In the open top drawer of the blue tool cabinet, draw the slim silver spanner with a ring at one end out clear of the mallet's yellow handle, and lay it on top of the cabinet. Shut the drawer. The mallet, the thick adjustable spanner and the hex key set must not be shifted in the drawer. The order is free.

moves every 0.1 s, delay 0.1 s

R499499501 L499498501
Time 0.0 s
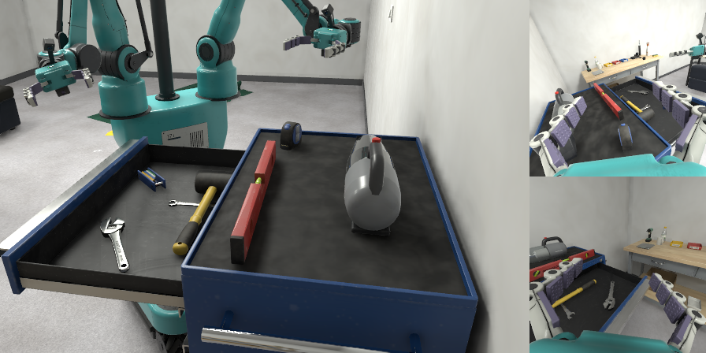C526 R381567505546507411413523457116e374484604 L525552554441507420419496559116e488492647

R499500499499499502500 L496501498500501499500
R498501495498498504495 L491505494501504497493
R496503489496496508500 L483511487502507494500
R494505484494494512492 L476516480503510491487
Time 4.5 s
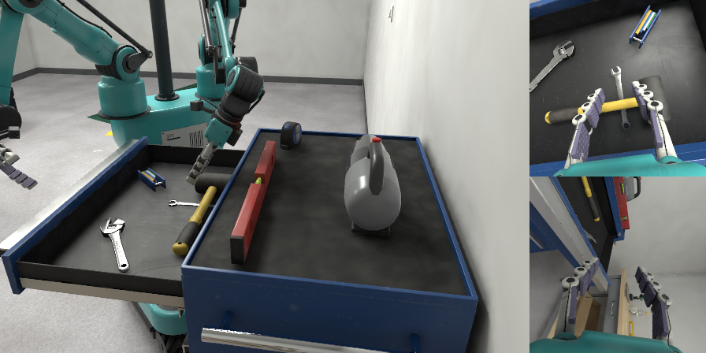C526 R365601472583516446493408461071e344516557 L457617502451587509517500599049e468524594

L489534502
L489535502
L491530502
L494524502
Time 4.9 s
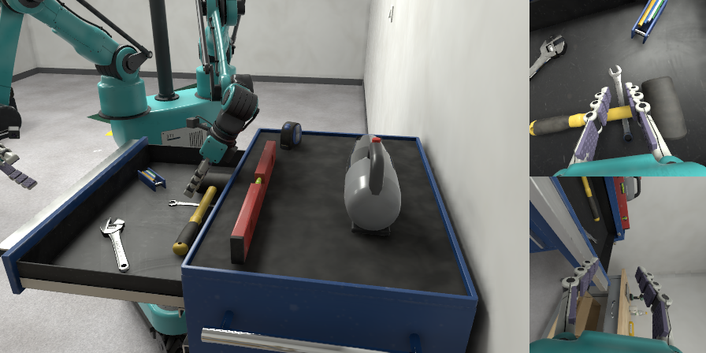C526 R365601472583517446493408461071e344516557 L454627502451587509518500598029e468529591

L496518502
L498514502
L499510502
hold
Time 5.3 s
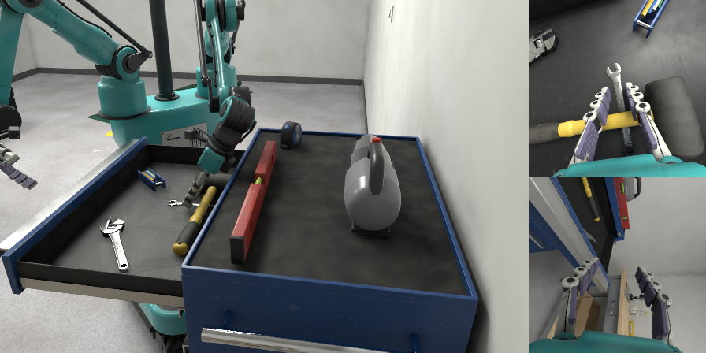C526 R365601472583517446493408461071e344516557 L452634502451587509518500598029e467532589

hold
hold
L500501501500500500470
L500500501
hold
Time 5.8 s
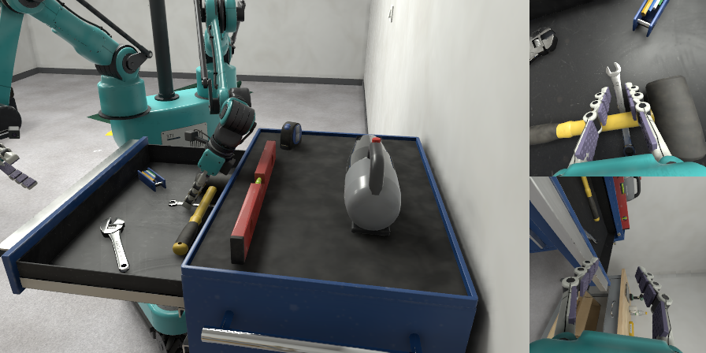C526 R365601472583516446493408461071e344516557 L452635502451587509518500598029e467533588

hold
hold
L499499502
L492497503500499501500
L483496505500498501500
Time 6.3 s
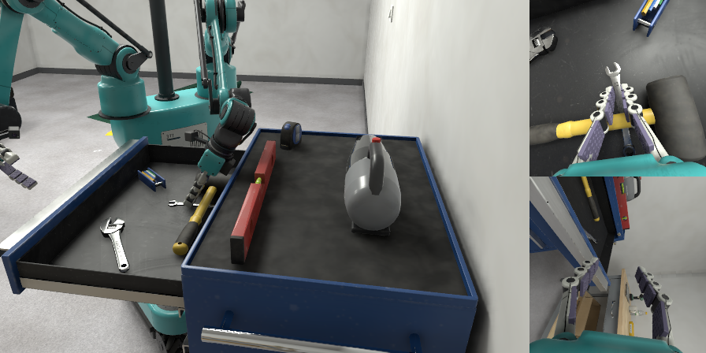C526 R365601472583516446493408461071e344516557 L452635502451586509518500598013e467533588

L474496506500496501500
L469496507500495501500
L468497507500493501500
L467497507500491501500
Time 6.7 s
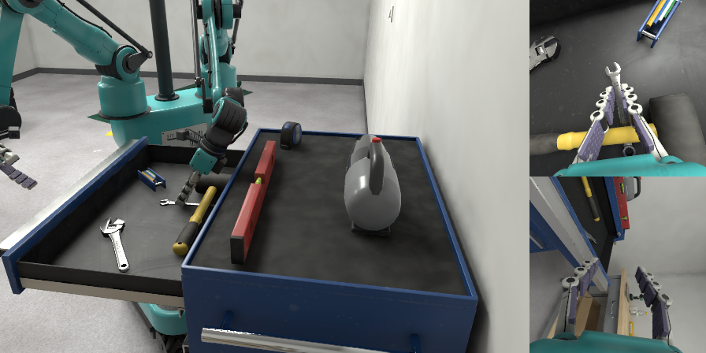C526 R365601472583516446493408461071e344516557 L445635503450586508514500599013e464530589

L468498507500490500500
L468496507500490500500
L474489506500492500500
L481479505500493500500
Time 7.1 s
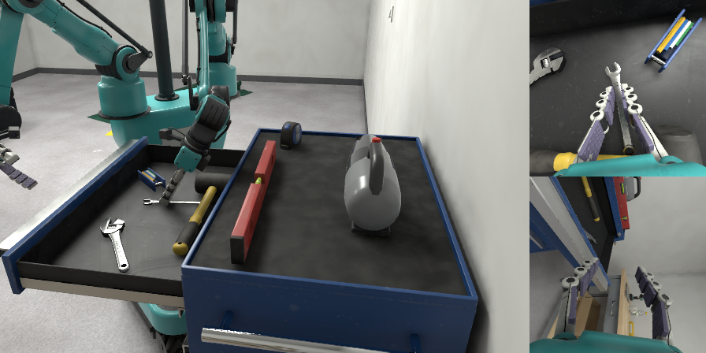C526 R365601472583516446493408461071e344516557 L435635505449586502504500600013e460526591

L490465503500492500500
L497454502500490500500
L504444500500488500500
L511438498499486500500
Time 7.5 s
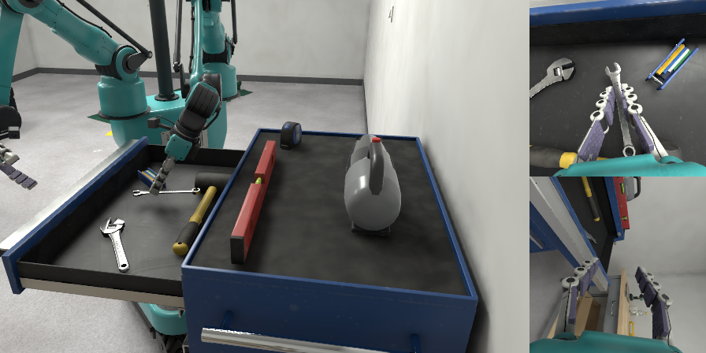C526 R365601472583516446493408461071e344516557 L430626506449586498495499600013e457519596

L518436496499485500500
L524438495499485500500
L525444495500486500500
L524452495500488500500
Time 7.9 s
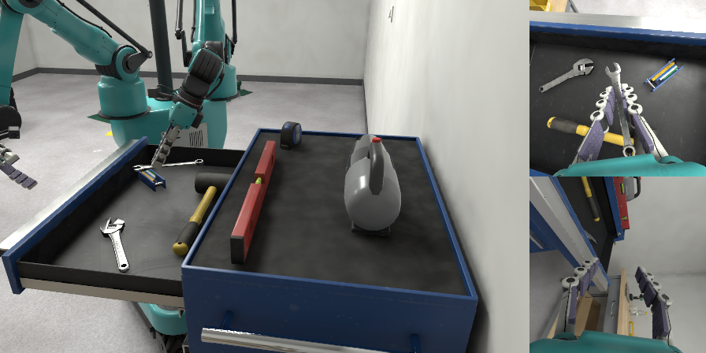C526 R365601472583516446493408461071e344516557 L434607504451586490479500598013e458507606

L520462496500491500500
L515472497500493500500
L509482499
hold
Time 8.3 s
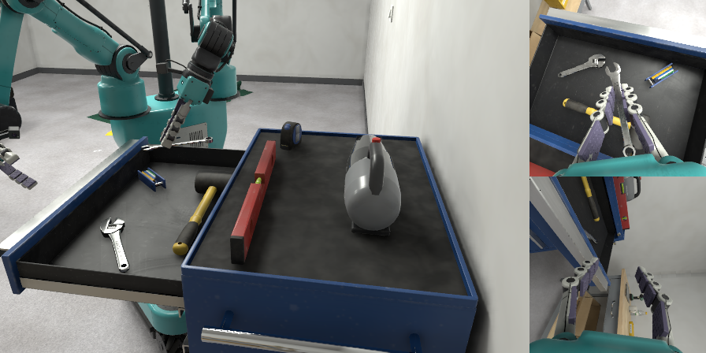C526 R365601472583516446493408461071e344516557 L441594503452586485469500595013e460502612

hold
L501498501
hold
hold
L510495500500497499500
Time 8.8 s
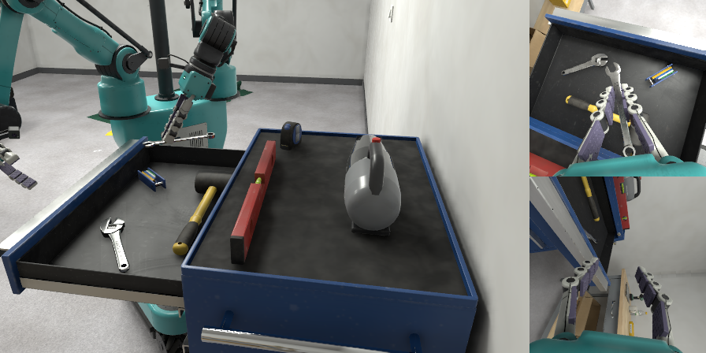C526 R365601472583516446493408461071e344516557 L442592502452586484467500594013e460502612

L521492498500493499500
L536488495500488500500
L548486493499484500500
L558484491499481500500
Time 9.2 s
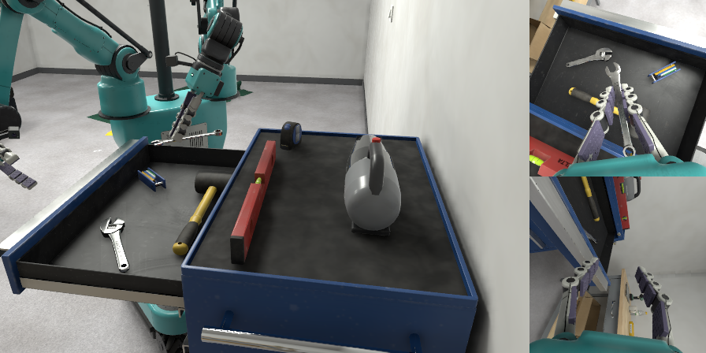C526 R365601472583516446493408461071e344516557 L449590501454587480459500591013e462501613

L565484489499478500500
L570485488500477500500
L572487488500476500500
L573489488500476500500
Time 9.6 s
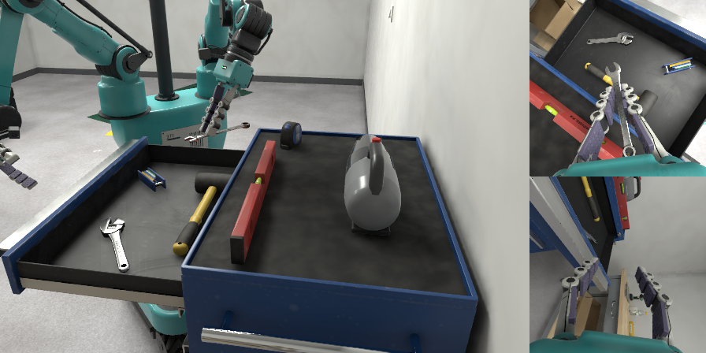C526 R365601472583516446493408461071e344516557 L470585498460586470439500579013e467501616

R500499501500500500495 L573491489500476499500
R500504501498499501500 L574494489499476499500
R500511499495497503490 L574496489499477499500
R500521497492495506500 L573500488499477500500
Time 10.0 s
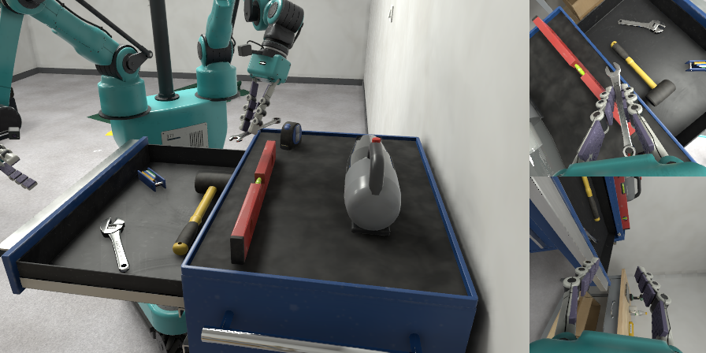C526 R365602472583516446493408461063e344516557 L494583494470587460420500560013e473502615

R501528495489492508493 L572506488500476500500
R502536494486491509500 L564521490500476500500
R503540492484489510500 L554534492500477499500
R508538491484489510500 L537544495500480499500
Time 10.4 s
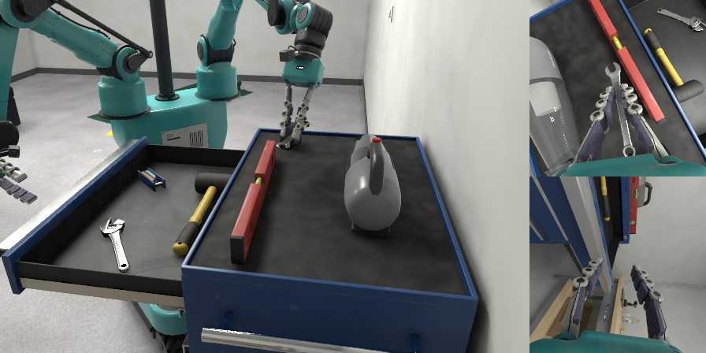C526 R365612470586517451503404473054e341524552 L516587490480587454407499538013e480507613

R514531489486490510500 L521546498500484499500
R520521489489493508500 L509541500500490499500
R524512489493495506500 L503534502
R523506490 L501525502500498500500
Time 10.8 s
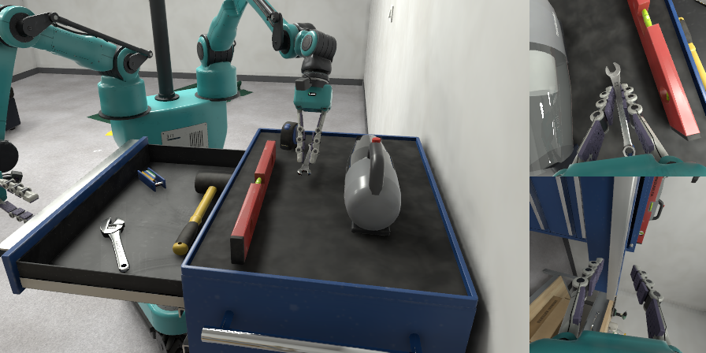C526 R370622466589518458515402489054e341535546 L523601489489587451402500522013e484511609

R520503492498499502500 L501519502
R514501495 L500511502
hold
hold
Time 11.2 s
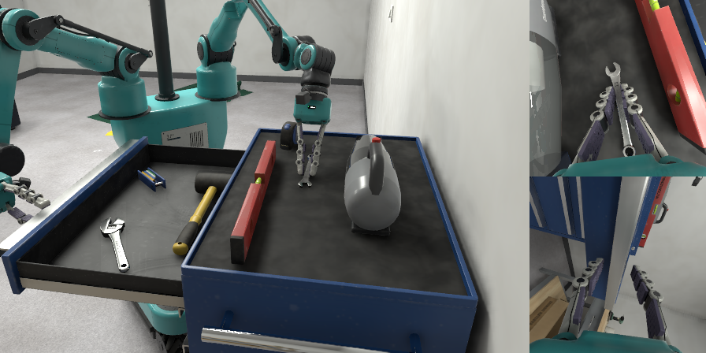C526 R376624463589519459517402492054e344536543 L523608489490587451402500521013e485514607

hold
R500498501
hold
R500498501500500500460 L500498501500500500521
R500498501500500500460
R500498501500500500460
hold
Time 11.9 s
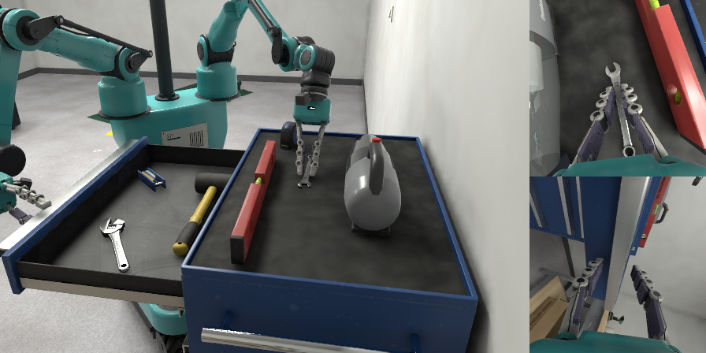C526 R376624463589519459517402492053e345536543 L523608489490587451402500521013e485514607

R500498501500500500461
hold
R505497500 L501493503
R514497499 L502484504
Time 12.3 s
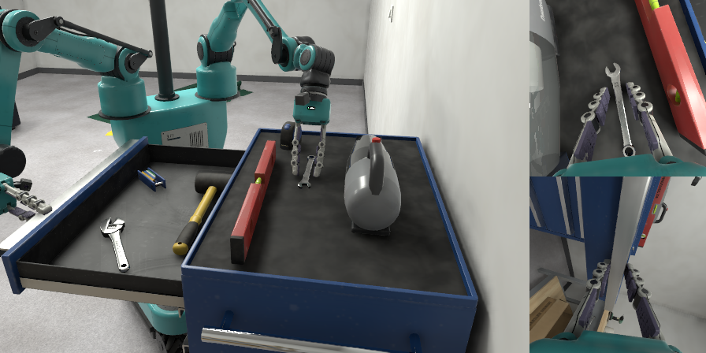C526 R376624463589518458516402492027e345537542 L523608489490587451402500521034e485514607

R527497496 L502473507
R541497494 L503463508
R553497491 L503454510497500501509
R562497489 L503447512492500502500
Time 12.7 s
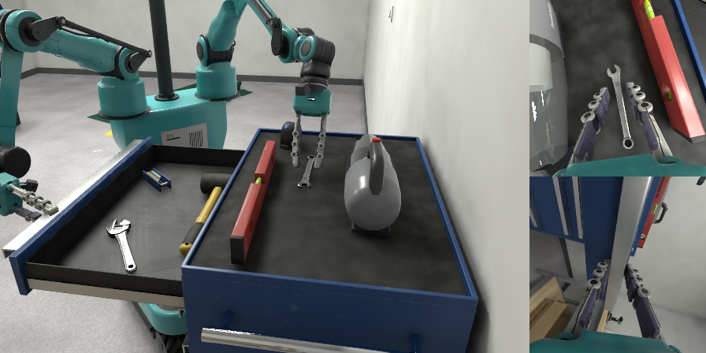C526 R382624462589517458516402493027e348537541 L523601490490587451402500521034e484511610

R568497488 L501442517487500503540
R571497488 L499440525483500504500
R572497487 L497443531482500504540
R572497488 L496449533483500504531
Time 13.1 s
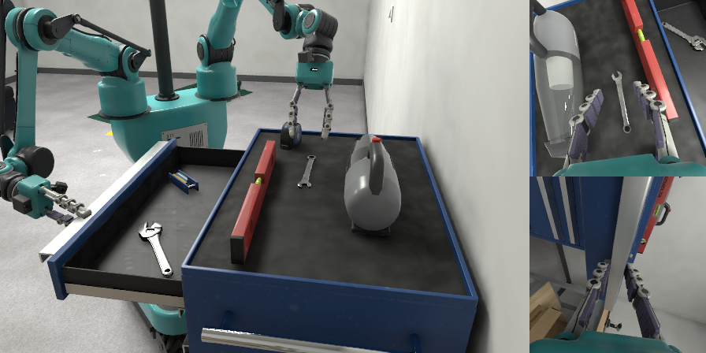C526 R402624459589518458516402493027e359536538 L524584495488581442402500521072e481502620

R572497488 L496459531486500503528
R572497487 L496469525489500502500
R572497487 L497479517492500502500
R571497488 L498488510
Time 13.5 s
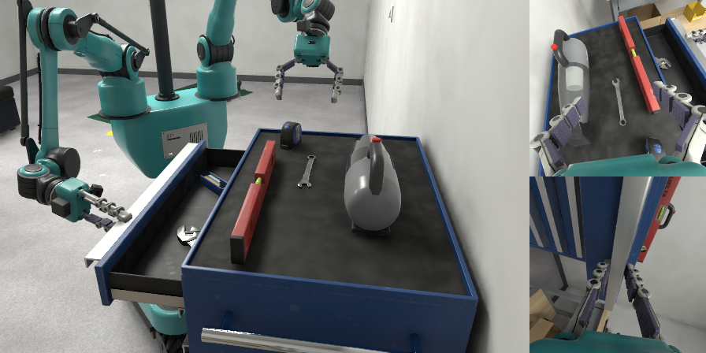C526 R422624455589518458516402493027e373536535 L522571503486571431402500521116e476493633

R567497488
R562497489
R552497491
R542497493
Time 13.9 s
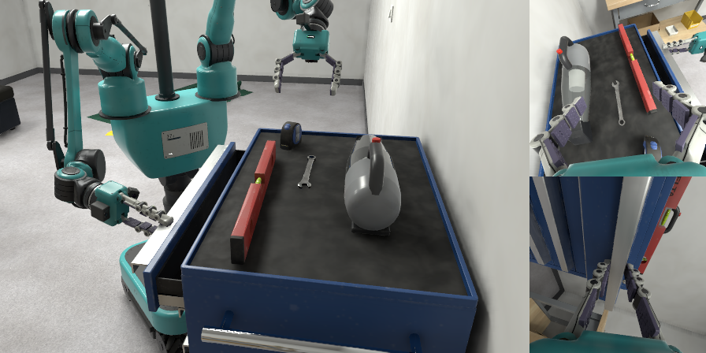C526 R448624451589518458516402493027e386537535 L522568506485567427402500521116e475491636

R531497495
R522497497
R517497498
R513497499
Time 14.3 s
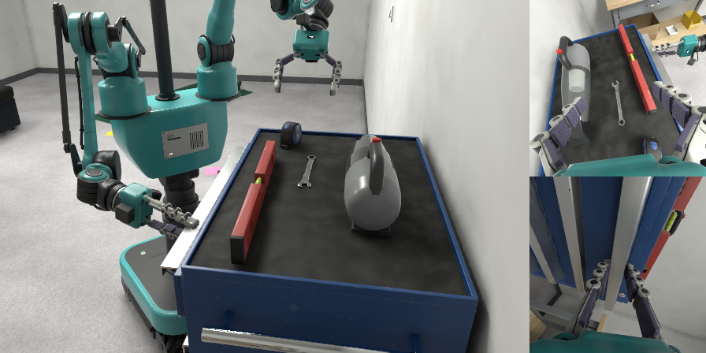C526 R460624449589518458516402493027e393538535 L522568506485567427402500521116e475491636

R512497499
R512497499
R509497500501499501526
hold
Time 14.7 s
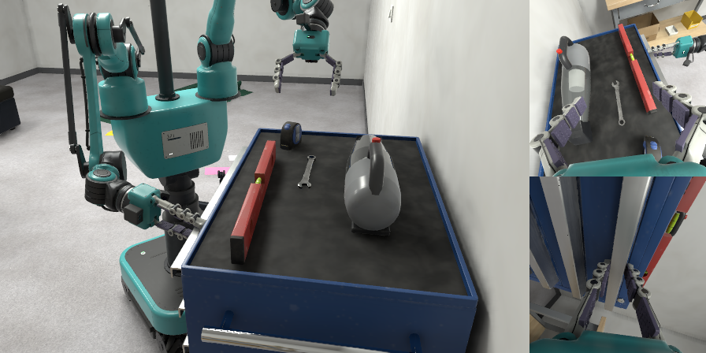C526 R464624448589518458516402493027e396539535 L522568506485567427402500521116e475491636

R501497501 L500498502
hold
hold
hold
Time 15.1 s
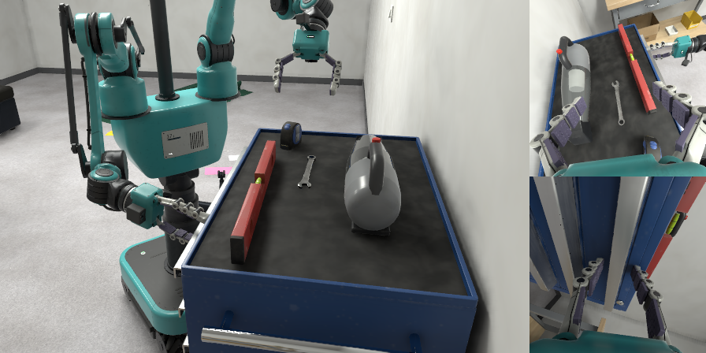C526 R465624448589518459517402492053e396538535 L522568506485567427402500521116e475491636

R496497503
R489496507
R479493511500500500504
R471491515
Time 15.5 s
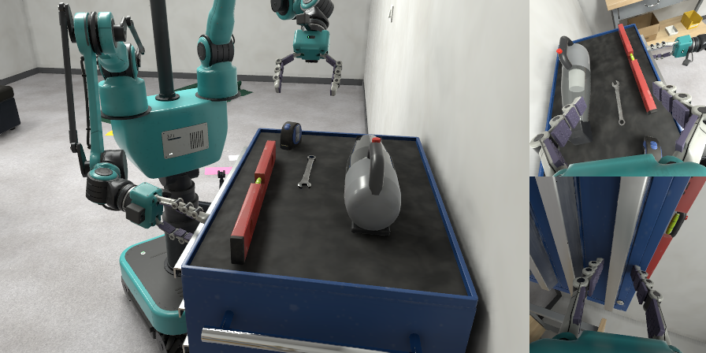C526 R464624448589519459517402492053e396538535 L522568506485567427402500521116e475491636

R464487518500500500528
R461483521
R460480521500500500537
R463479519
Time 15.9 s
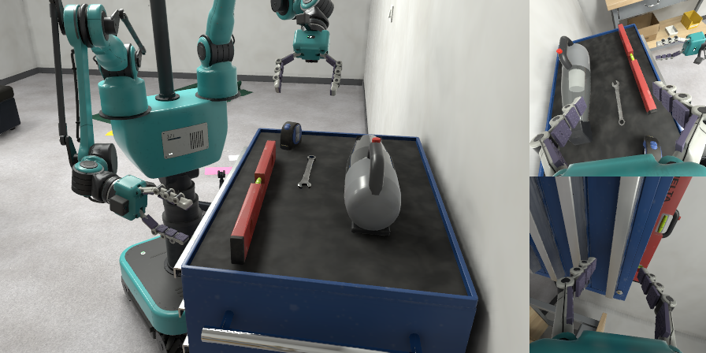C526 R454621453589519459517402492083e390533537 L522568506484567427402500521116e475491636

R469481516500500500523
R477484513
R485489509
R492493506
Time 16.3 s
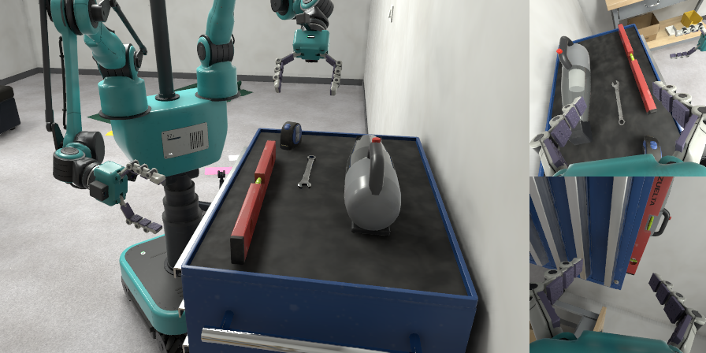C526 R443615458589519458517402491116e384526540 L522568506485567427402500521116e475491636

hold
hold
hold
hold
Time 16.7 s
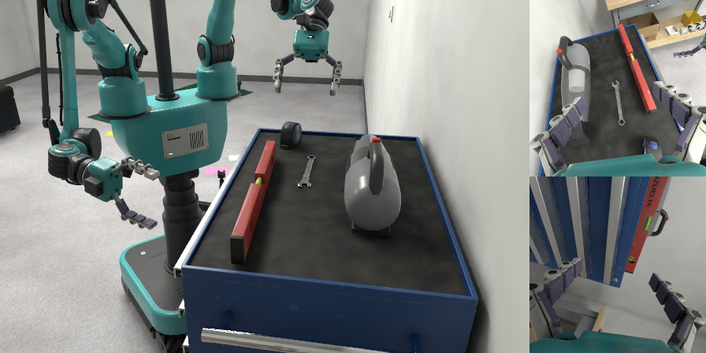C526 R441614459589519458517402491116e382525541 L522568506485567427402500521116e475491636

hold
hold
hold
hold
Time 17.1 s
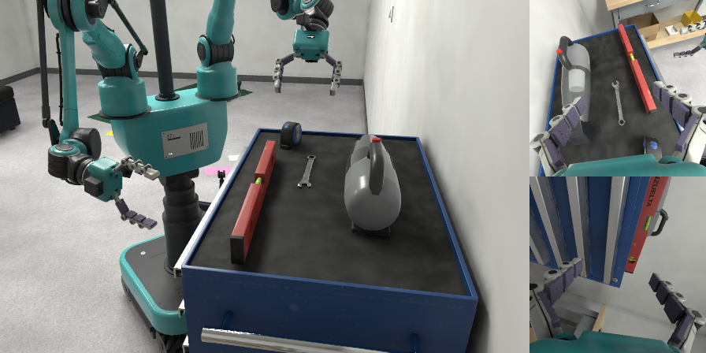C526 R441614459589519458517402492116e382525541 L522568506485567427402500521116e475491636

hold
hold
hold
hold
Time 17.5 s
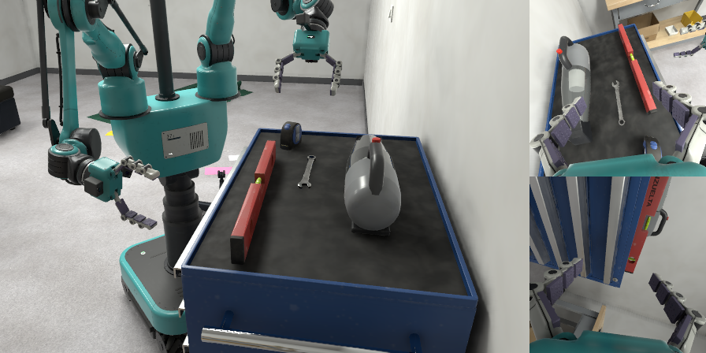C526 R441614459589519459517402492116e382525541 L522568506485567427402500521116e475491636

done
